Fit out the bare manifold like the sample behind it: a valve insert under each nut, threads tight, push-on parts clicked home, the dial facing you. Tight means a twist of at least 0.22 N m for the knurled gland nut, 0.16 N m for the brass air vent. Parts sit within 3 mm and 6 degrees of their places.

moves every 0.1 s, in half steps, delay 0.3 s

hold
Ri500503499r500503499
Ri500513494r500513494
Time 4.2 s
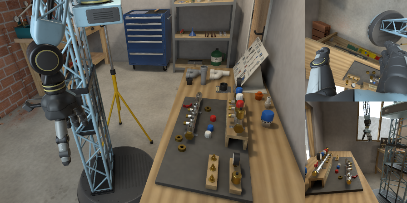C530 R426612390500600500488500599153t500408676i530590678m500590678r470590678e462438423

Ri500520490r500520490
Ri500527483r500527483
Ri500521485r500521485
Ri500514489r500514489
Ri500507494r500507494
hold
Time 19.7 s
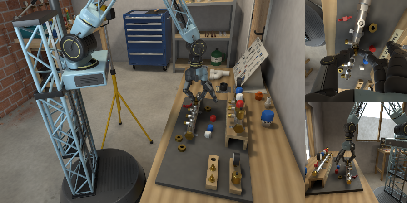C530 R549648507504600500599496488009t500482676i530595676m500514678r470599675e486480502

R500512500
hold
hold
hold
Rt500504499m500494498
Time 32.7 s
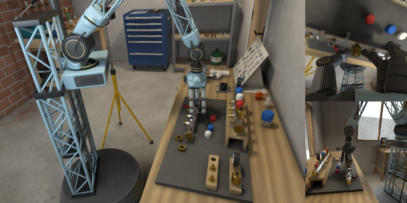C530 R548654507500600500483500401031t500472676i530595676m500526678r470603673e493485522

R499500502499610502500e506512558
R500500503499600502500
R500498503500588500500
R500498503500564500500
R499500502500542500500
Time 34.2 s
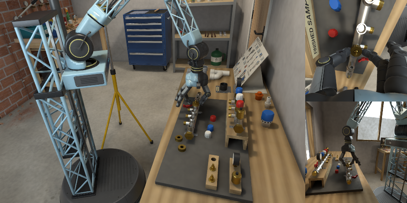C530 R549654507500600500401500513034t500471676i530595676m500528678r470603673e495490546

R498500499499470502500t500496500m500503500
R498500499499446502500i500509495r500510494
R500500500500422500500i500516490r500513491
R500500497500402500500i500518489r500514490
R501500496500390500500i500517488r500512491
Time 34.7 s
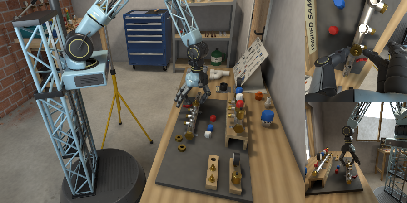C530 R549654507500600500400500499041t500467676i530599675m500531678r470605672e495489545

R501500498500386500500i500511491r500508493
R501500498500386500500i500507494r500505495
R498500499500384500500r500504496e493490437
R500498500500384500500r500503497
R501498498500386500500i500501499r500503497
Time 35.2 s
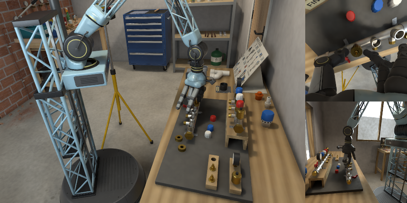C530 R549654507500600499440499420042t500466676i530621660m500532678r470620661e494486533

R501500498500386500500
R500502500500384500500r500503497
R500500500500384500500r500507494e492500435
R500500500500386500500r500507494
R500500500500386500500r500508493
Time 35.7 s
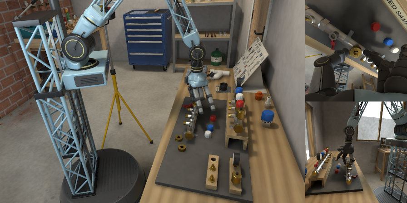C530 R549654507501600499537498407042t500466676i530624657m500532678r470618663e492484518

R499500502500386500500r500503497
R499500502500386500500
R500500500500384500500e490512424
R500500500501384498500
R500500497503388500500
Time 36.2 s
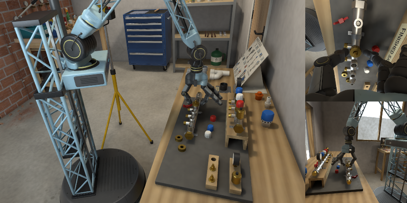C530 R549654507502600500599498484042t500466676i530624657m500532678r470625657e490485503

R498500499502390501500
R500502500500392500500
R500500500501394498500
R497502500503398500500
R498500499502400501500
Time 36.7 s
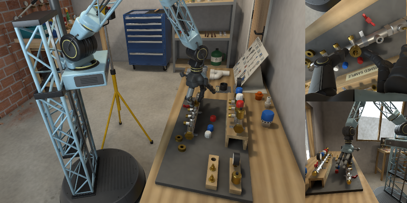C530 R549654507502600502566497575042t500466676i530625657m500532678r470625657e488488485

R500502500502400501500e493536434
R500500500500400500500
R498500499500400500500
R500500500502402501500e494538447
R502500501502404501500
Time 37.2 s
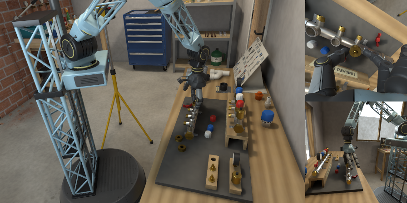C530 R549654507499600504480496598042t500466676i530625657m500532678r470625657e486496469

R501502498502404501500
R500502500500404500500
R499502502500404500500e497534463
R497500500500408500500
R498500499500420500500
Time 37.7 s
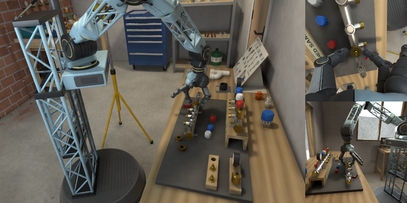C530 R549654507496600502412496548042t500466676i530625657m500532678r470625657e485505456

R500500500500440500500
R500500500500462500500
hold
R500500500500496500500
hold
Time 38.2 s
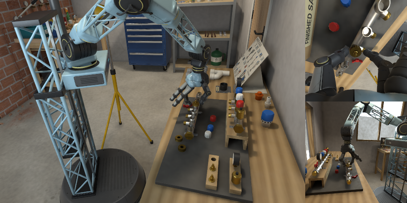C530 R548654507496600499402496482042t500466676i530625657m500532678r470625657e484511449

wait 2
Rt500501500m500499500
R499502502t500505500m500496500
Rm500495500
Rt500505500
Rt500499500m500495500
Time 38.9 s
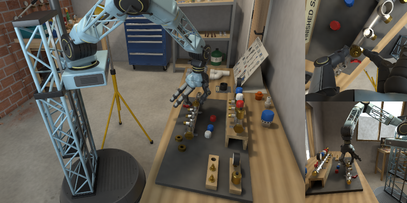C530 R549654507496600499403496478042t500466676i530625657m500531678r470625657e484512449

R498500499500502500500t500499500m500495500
R498500499500514500500t500505499i500499501m500496499r500499501e500502497
R500500500500530500500t500511497i500495505m500489496r500494505
R500500500500556500500t500516495i500493506m500482493r500493506
R500500500500580500500t500515495i500493506m500482493r500492506
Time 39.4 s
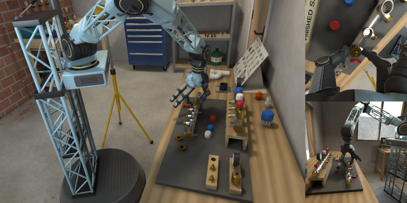C530 R548655507496600499402496479035t500468676i530625657m500526678r470625657e484512449

R500498500500594500500t500515495i500492506m500481493r500492506
R500498500500598500500i500492506r500492506e500472527
R499498502500598500500i500492506r500492505
R499498502500598500500i500492505r500492505
R500498500500598500500i500492505r500492505
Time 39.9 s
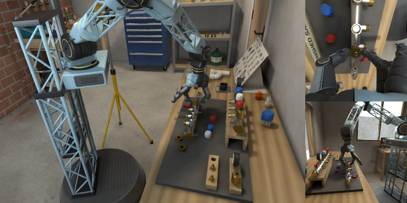C530 R548655507496600502408496539031t500471675i530615665m500525677r470615665e485507453

R502500501500598500500r500492505
R500498500500600500500i500494503r500492505
R500498500500600500500r500493504e504468547
R500498503500602500500t500514496i500496502
R502498501500602500500i500495502
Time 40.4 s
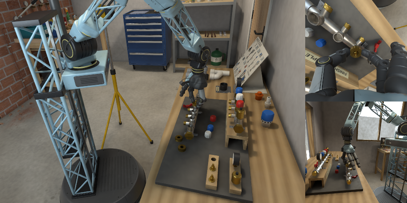C530 R549655507499600504471496596031t500471675i530604672m500525677r470602673e485499463

R502498501500602500500
R500498500500604500500
R499500502500606500500i500498501r500499500
R499498502500608500500
R502498501498610499500
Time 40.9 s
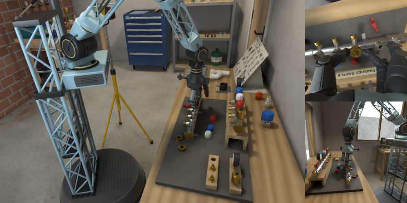C530 R549655507502600504557495582031t500471676i530596675m500525677r470597676e487491478

R502498501498612499500r500498500
R500498503500614500500
R500498500500616500500e509492570
R500500500499618502500
R499500502499618502500
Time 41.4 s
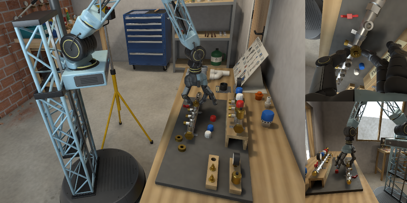C530 R549655507505600501600495508030t500471676i530595676m500525677r470595676e490485497

R499498502500618500500
R500498500500618500500
R500500500499618502500
R499500502499618502500
R499498502497618500500
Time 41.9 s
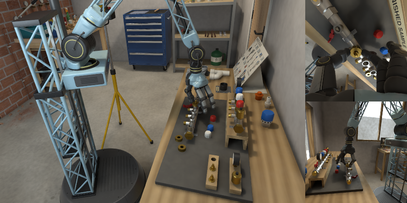C530 R549655506503600497557496418030t500472676i530595676m500525677r470594676e492484515

R499498502498618499500e507512559
R499500502500618500500
R497500500500618500500
R499498502499618502500
R498498503499618502500
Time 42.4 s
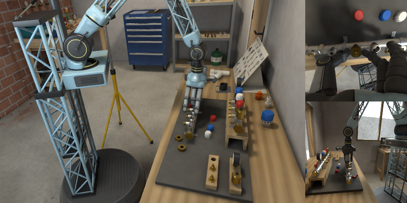C530 R549655506498600496448496415030t500472676i530595676m500525678r470594676e495487532

R499500502500610500500
R499500502500596500500
R499500502500572500500e503510524
R499498502500548500500
R497498500500524500500
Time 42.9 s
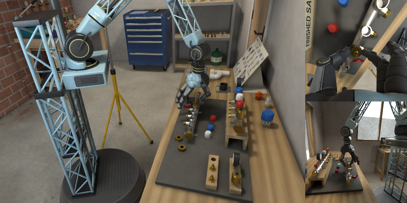C530 R549655507496600500401496491030t500472676i530595676m500525677r470594676e497492546

hold
hold
Rt500511497m500484495
Rt500504499m500494498
R499496502t500499500m500501500
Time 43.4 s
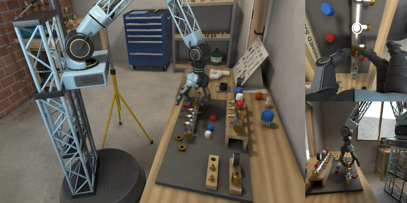C530 R549655507496600501405496530030t500472676i530595676m500525677r470594676e497493549

hold
Rm500501500
Rt500500499
R498500499500486500500t500498500i500504498m500503500r500504498
R498500499500468500500t500496500m500504500
R498500499500442500500t500496500m500503500
R498500499500420500500t500498500
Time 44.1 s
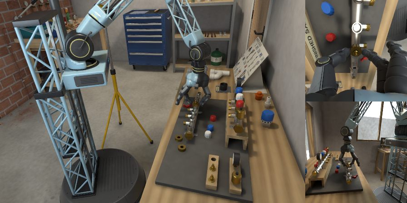C530 R549655507496600501404496529035t500469676i530595676m500527678r470594676e497493550

R500500500500400500500i500512493m500501500r500511494
R500500500500388500500i500519489r500515492
R500500500500382500500i500519488m500501500r500519488
R498500499500382500500i500513490
R500500497500382500500i500507494r500510493e491482437
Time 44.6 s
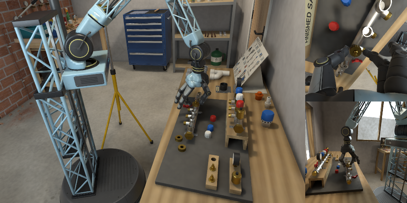C530 R548655507496600499403496474042t500466676i530601673m500530678r470600673e496490543

R501498498500382500500i500505496r500506496
R501498498500382500500r500505496
R500500500500382500500i500504496r500503497
R500500500502382501500
R500500500502382501500
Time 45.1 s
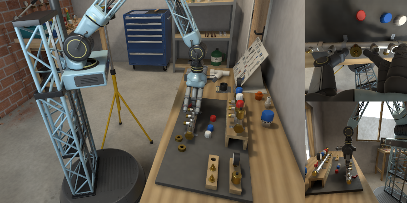C530 R548655506498600496464495407043t500466676i530619662m500531678r470620660e494486529

R500500500503384500500
R500500500501384498500
R498500499500382500500e487502418
R500500500500382500500
R500500500502384501500
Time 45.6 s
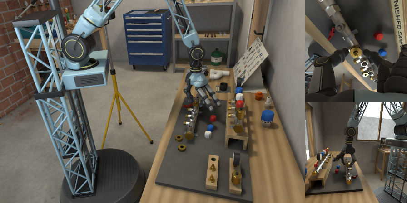C530 R549655507503600496564495423043t500466676i530624657m500531678r470624657e492484514

R498500499502388501500
R500500500502390501500
R500500500502392501500
R501500498500392500500
R500500497500394500500
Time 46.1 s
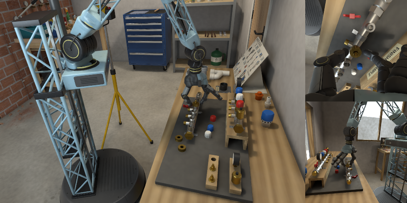C530 R549655507504600500599496517043t500466676i530624657m500531678r470624657e489486494

R500500500502394501500
R500502500502396501500e490536424
R500502500502398501500
R497500500500400500500
R499500502500402500500
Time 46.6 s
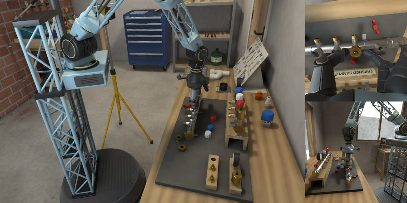C530 R549655507501600504534496594043t500466676i530624657m500531678r470624657e487492476

R500500500500402500500e495536448
R501500498502402501500
R498500499502402501500
R499502502500402500500
R499500502500402500500e499532470
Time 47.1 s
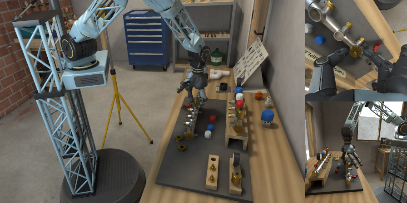C530 R548655507498600504455496589043t500466676i530624657m500531678r470624657e485501461

R500500500500404500500
R500500497500410500500e496530470
R500502500500430500500
R499500502500454500500
R500500500500478500500
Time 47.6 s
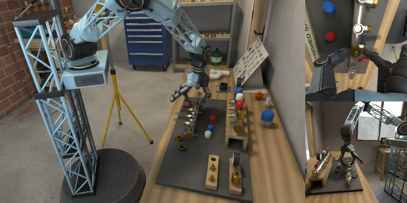C530 R549655507495600501401495515043t500466676i530624657m500531678r470624657e484510451

hold
hold
hold
hold
Rt500504500m500497500
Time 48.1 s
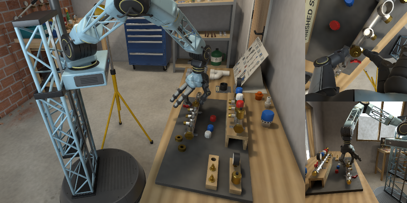C530 R548655507495600499403495477043t500466676i530624657m500531678r470624657e484513448

R500502500t500505500m500496500
Rt500505500m500496500
Rt500505500m500496500
Rt500499500m500496500
R499500502500502500500t500499500m500496500
R499500502500512500500t500504499m500496499r500500501
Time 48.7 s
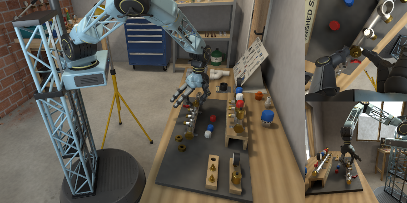C530 R549655507495600499403495478035t500470676i530624657m500528678r470624657e484513448

R500500500500528500500t500511497i500495505m500490496r500496503
R500500500500552500500t500515496i500493506m500483494r500493506e500488510
R500500500500572500500t500515495i500493506m500481493r500493506
R499500502500588500500i500492506r500492506
R499498502500594500500i500492506r500492506e501468530
R499498502500598500500i500492506r500492505
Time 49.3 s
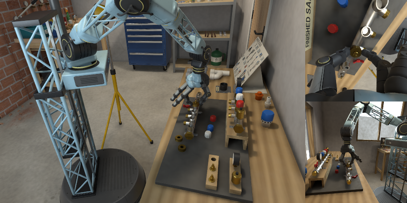C530 R549655507495600500400495497031t500471676i530621660m500525677r470621660e484512450

R499500502500598500500i500492505r500492505e501468533
R499500502500598500500i500492505r500492505
R499498502500598500500i500493504r500492505
R499498502500598500500i500493504r500492505
R500498503500600500500r500491504
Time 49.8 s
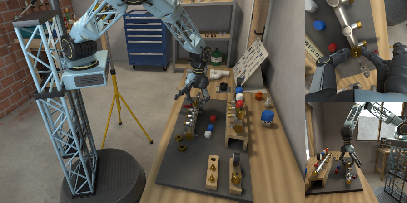C530 R549655507497600503430495571030t500472676i530609669m500525677r470609668e485504457

R502498501500602500500i500495502r500493503e506468553
R502500501500602500500
R502500501500602500500i500497501r500498501
R500498503500604500500i500496501
R500498503500606500500
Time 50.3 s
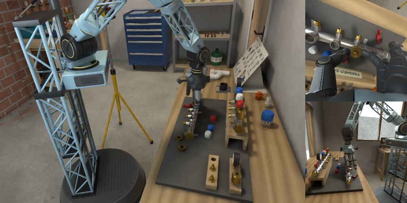C530 R549655507500600505511495599030t500471676i530600674m500525677r470596675e486495470

R502498501500608500500
R502500501500612500500
R502498501498614499500
R502498501497612500500e512486577
R502498501499612502500
